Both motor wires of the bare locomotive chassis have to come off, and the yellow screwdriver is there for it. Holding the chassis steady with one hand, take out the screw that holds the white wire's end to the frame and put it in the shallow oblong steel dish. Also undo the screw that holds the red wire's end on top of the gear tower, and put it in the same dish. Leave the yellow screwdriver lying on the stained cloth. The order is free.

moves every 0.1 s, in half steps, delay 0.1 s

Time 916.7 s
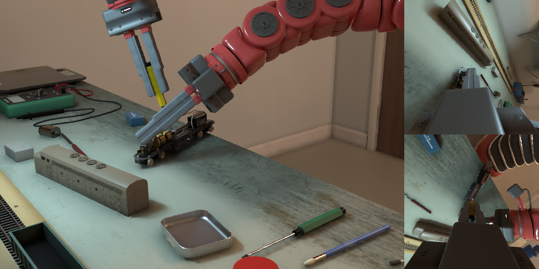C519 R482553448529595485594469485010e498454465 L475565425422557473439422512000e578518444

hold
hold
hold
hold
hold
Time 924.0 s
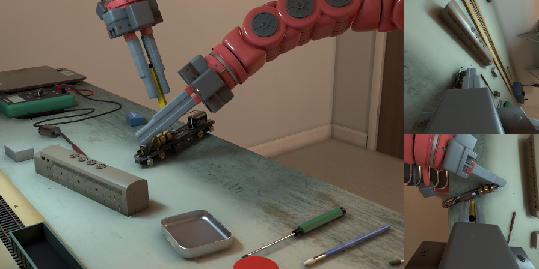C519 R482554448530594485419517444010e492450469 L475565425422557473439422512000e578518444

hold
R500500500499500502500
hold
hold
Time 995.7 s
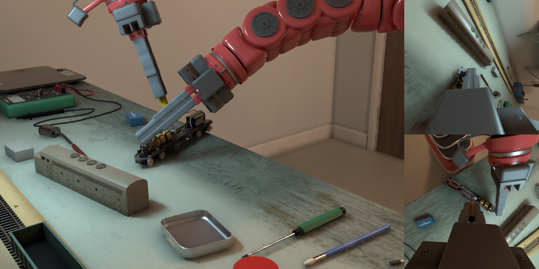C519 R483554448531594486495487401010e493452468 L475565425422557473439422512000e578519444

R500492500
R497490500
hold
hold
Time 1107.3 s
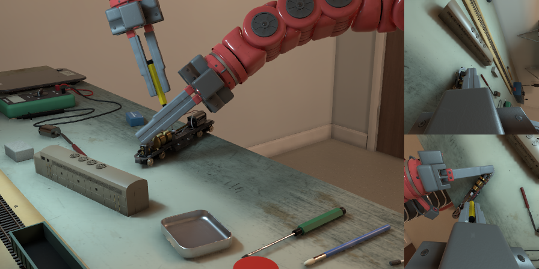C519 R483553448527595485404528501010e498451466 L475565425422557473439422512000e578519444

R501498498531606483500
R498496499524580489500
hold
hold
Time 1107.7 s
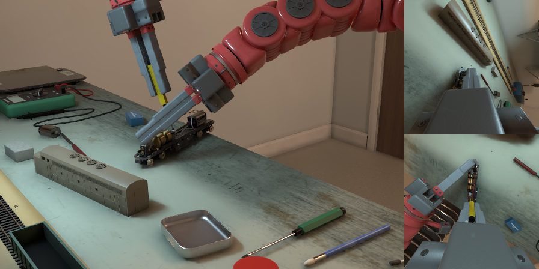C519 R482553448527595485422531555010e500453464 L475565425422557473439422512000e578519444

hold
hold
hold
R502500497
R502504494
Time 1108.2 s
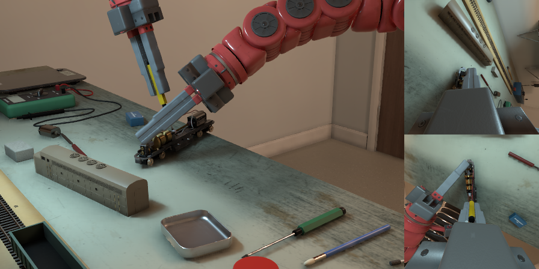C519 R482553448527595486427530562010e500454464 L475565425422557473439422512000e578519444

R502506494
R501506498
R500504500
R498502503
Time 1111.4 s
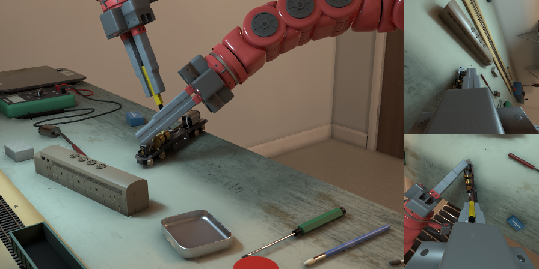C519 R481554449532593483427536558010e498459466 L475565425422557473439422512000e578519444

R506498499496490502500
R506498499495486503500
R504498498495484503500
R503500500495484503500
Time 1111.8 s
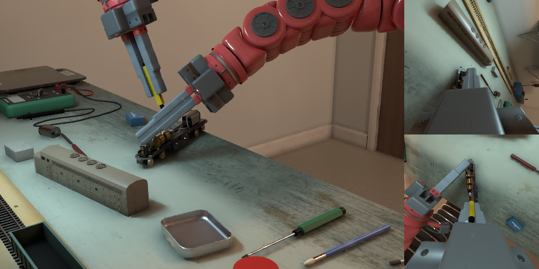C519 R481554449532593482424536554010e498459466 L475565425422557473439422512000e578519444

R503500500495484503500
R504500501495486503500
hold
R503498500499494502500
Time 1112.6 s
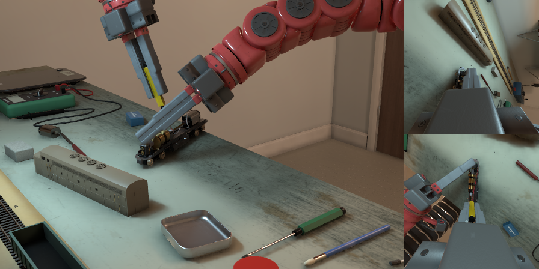C519 R481554449532593483418536544010e498458466 L475565425422557473439422512000e578519444

R503498500
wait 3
R503498500
hold
hold
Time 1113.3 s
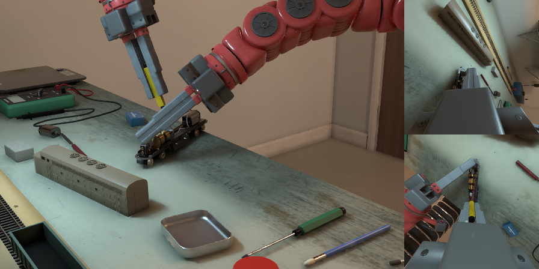C519 R481554449532593483418536544010e498458466 L475565425422557473439422512000e578519444

hold
R503498500
hold
hold
hold
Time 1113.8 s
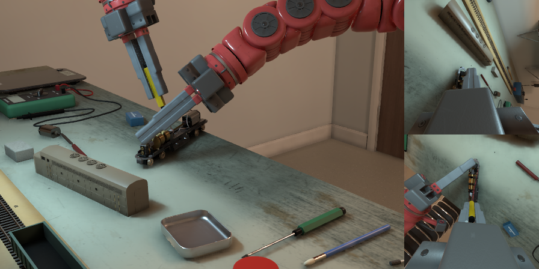C519 R481554449532593483418536544010e498459466 L475565425422557473439422512000e578519444

hold
hold
R503500500
R506498499500500503500
R507498498502500504500
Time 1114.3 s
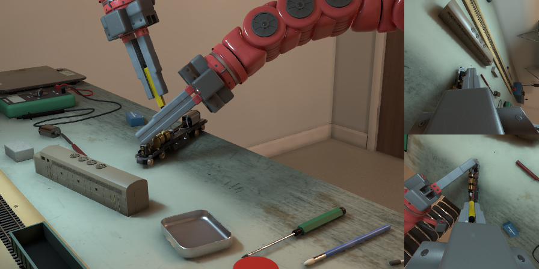C519 R481554449532593483418536544010e498459466 L475565425422557473439422512000e578519444

Re510496490
R507498498502498504500
R506498499502498504500
R504498501502500504500
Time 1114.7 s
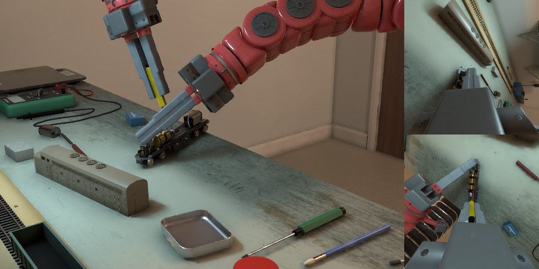C519 R482554448530594483417534544010e499457466 L475565425422557473439422512000e578519444

R503498500502500504500
R503498500503500502500
hold
R504498498
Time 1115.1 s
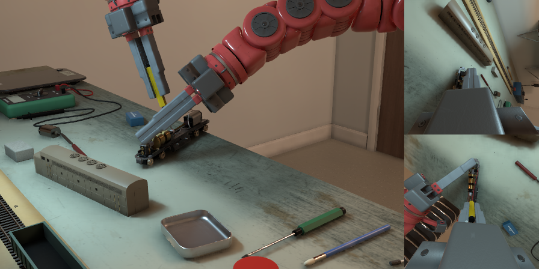C519 R482554448528595484416532544010e499455465 L475565425422557473439422512000e578519444

hold
hold
R503498500496490502500
R503498500495480503500
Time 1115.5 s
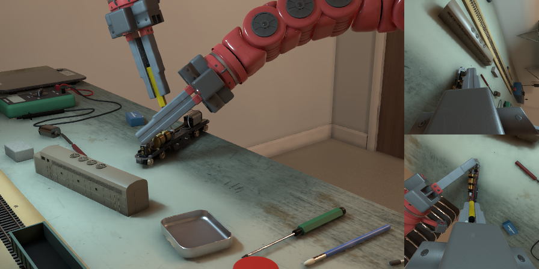C519 R482554448528595485416532544010e499455465 L475565425422557473439422512000e578519444

R503498500495480503500
hold
hold
hold
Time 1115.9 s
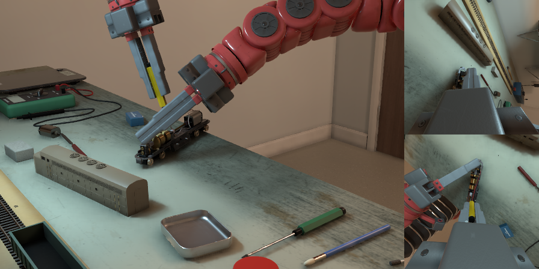C519 R482554448528595485412532535010e499455465 L475565425422557473439422512000e578519444

hold
R503498500496488502500
R502498501493480502500
R502498501493480502500
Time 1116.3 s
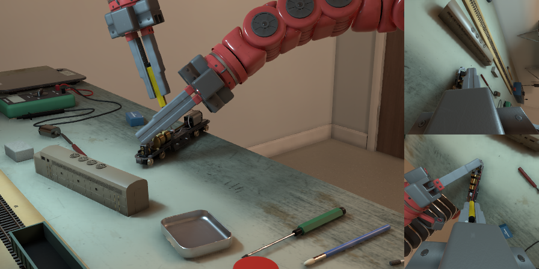C519 R482554448528595485411531532010e499454465 L475565425422557473439422512000e578519444

hold
hold
R503498500
hold
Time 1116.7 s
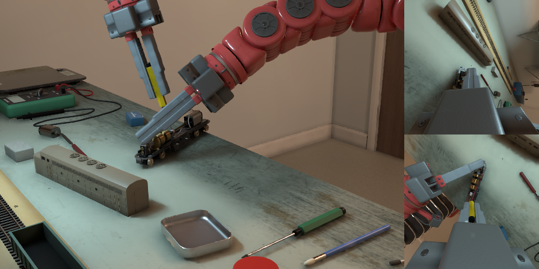C519 R482554448528595485408532525010e498455465 L475565425422557473439422512000e578519444

hold
hold
R504498498498490503500
R503498500495480503500
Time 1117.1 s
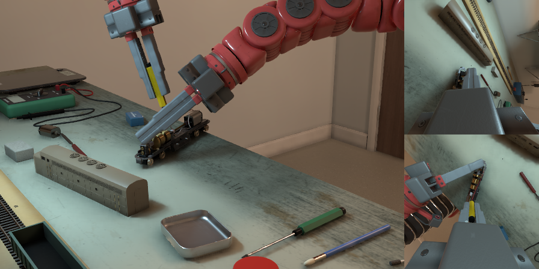C519 R482554448528595485408531524010e498454465 L475565425422557473439422512000e578519444

R503498500495480503500
hold
hold
hold
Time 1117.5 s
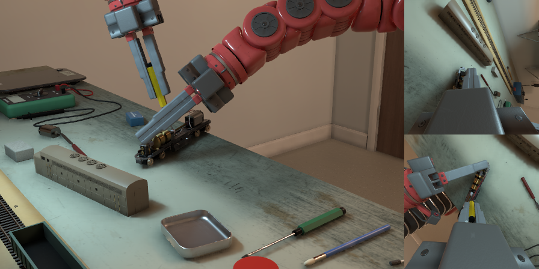C519 R482554448528595485406531515010e498454465 L475565425422557473439422512000e578519444

hold
hold
hold
R501496498
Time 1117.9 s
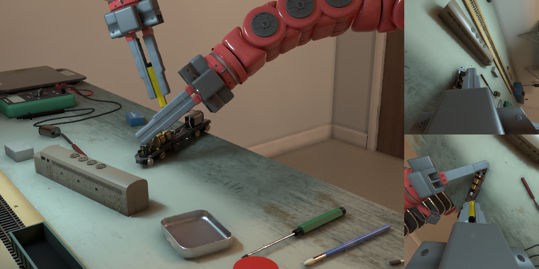C519 R482554448528595485406530515010e498454465 L475565425422557473439422512000e578519444

R501494498
R500492500
R498492503
hold
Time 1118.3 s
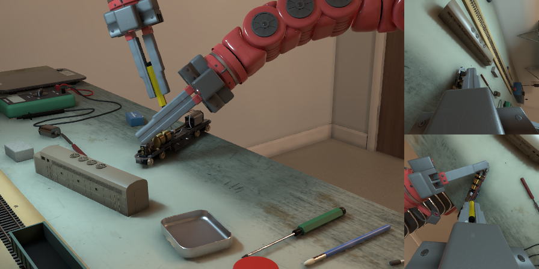C519 R482554448528595485406530515010e498454465 L475565425422557473439422512000e578519444

hold
hold
hold
R503496500504514498500
R503496500508530496500
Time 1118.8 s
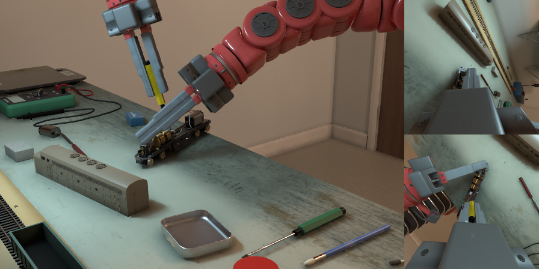C519 R482554449528595485406530515010e498454466 L475565425422557473439422512000e578519444

R503498500511542493500
R504498498513546493500
R504498498515546491500e511520489
R506498499515546491500
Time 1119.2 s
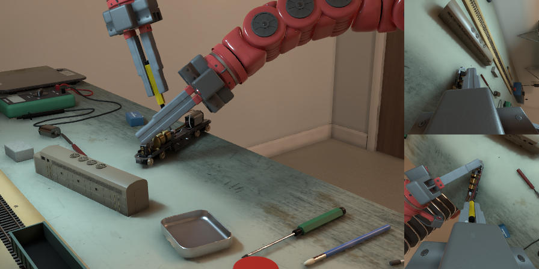C519 R481554449528595484411532534010e498454466 L475565425422557473439422512000e578519444

R504498501515546491500
R501496498513544493500
R500498500509532495500
hold
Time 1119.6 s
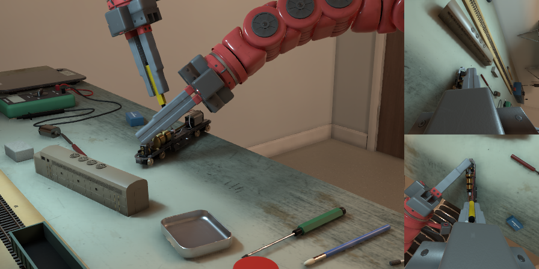C519 R482554448529595485425532558010e500456464 L475565425422557473439422512000e578519444

hold
hold
R503496500
hold
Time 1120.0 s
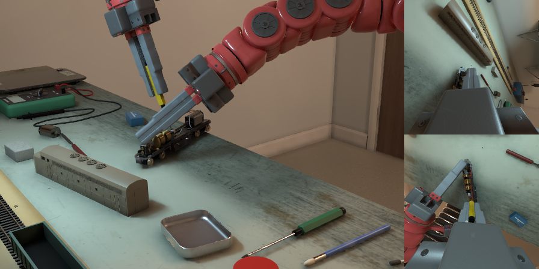C519 R482554448529594484430532564010e500457464 L475565425422557473439422512000e578519444

hold
R506496499499496502500
R507496498498490503500
R507498498496486502500
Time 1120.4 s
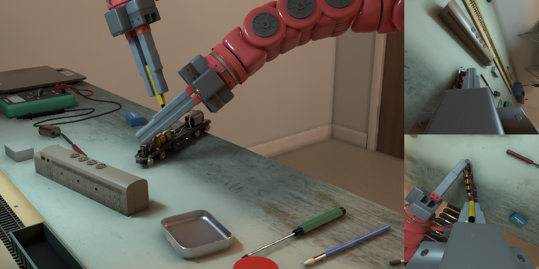C519 R482554448529594484429532563010e500456464 L475565425422557473439422512000e578519444

R504500498495482503500
R503502500495484503500
R503500500495484503500
R503500500496488502500
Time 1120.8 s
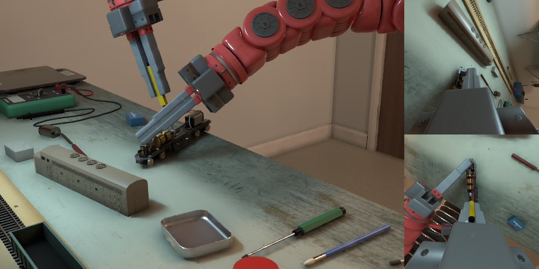C519 R483554448529594484423533556010e500456464 L475565425422557473439422512000e579519444

R503498500496490502500
hold
hold
R503498500500498500500
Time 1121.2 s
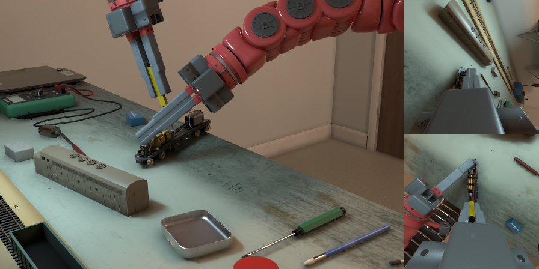C519 R483554448529594484420533551010e500456465 L475565425422557473439422512000e579519444

hold
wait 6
R503498500
hold
hold
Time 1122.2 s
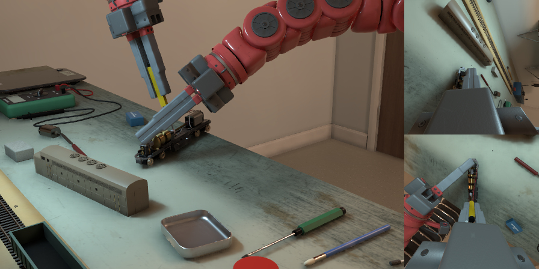C519 R483554448529594484420533550010e500456464 L475565425422557473439422512000e578519444

hold
hold
hold
hold
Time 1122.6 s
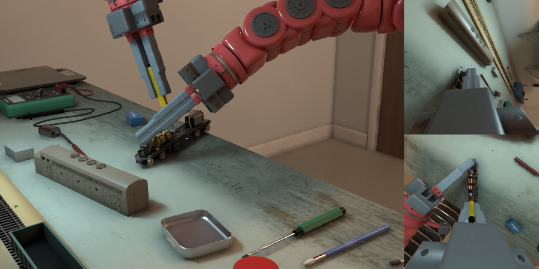C519 R483554448529594484420533550010e500456464 L475565425422557473439422512000e578519444

R504498498
hold
hold
R503498500
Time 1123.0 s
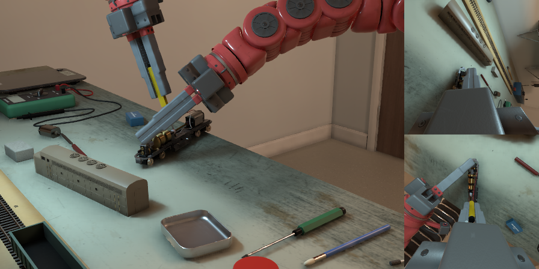C519 R483554448529594484420533550010e500456464 L475565425422557473439422512000e578519444

hold
hold
hold
hold
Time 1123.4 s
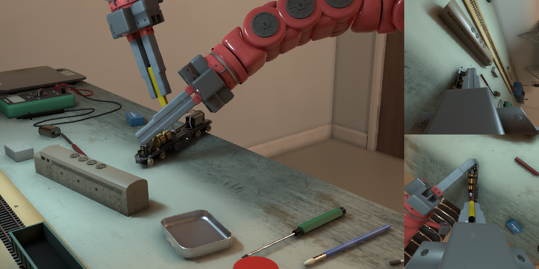C519 R483554448529594484420533550010e500456464 L475565425422557473439422512000e578519444

hold
hold
hold
hold
R503500500
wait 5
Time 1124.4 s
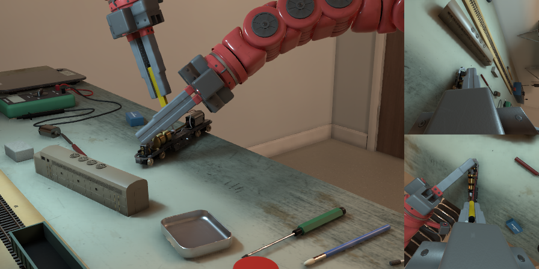C519 R483554448529594484420533550010e500456464 L475565425422557473439422512000e578519444

hold
hold
hold
hold
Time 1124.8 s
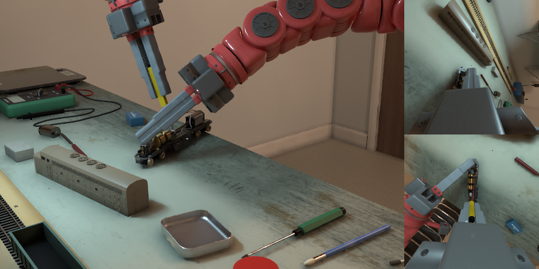C519 R483554448529594484420533550010e500456464 L475565425422557473439422512000e578519444

hold
hold
hold
hold
